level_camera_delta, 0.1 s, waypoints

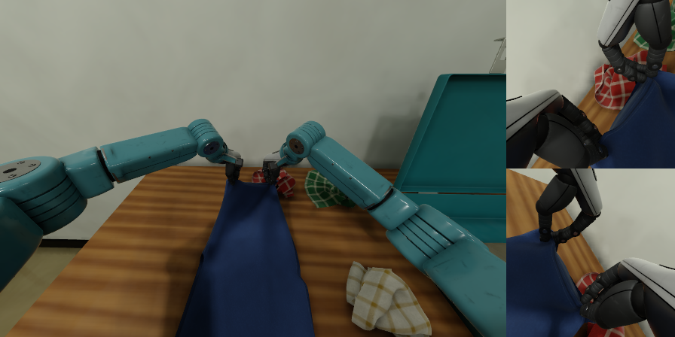R 64 373 464, 0 100 -1, -42 1 91, 0, tips 16 50 122, 23 63 125, 4 60 124. L -66 372 476, 0 100 0, -30 0 -95, 0, tips 18 -35 124, 21 -51 125, 8 -49 126. Base. Head 0 34. Camera 492, 0 57 82, 100 0 0

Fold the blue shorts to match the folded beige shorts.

R500487491499499499501t502522488i498484494m500493497 L500488486500498500500t501472488i498518492m497511494 B500500500 E497502
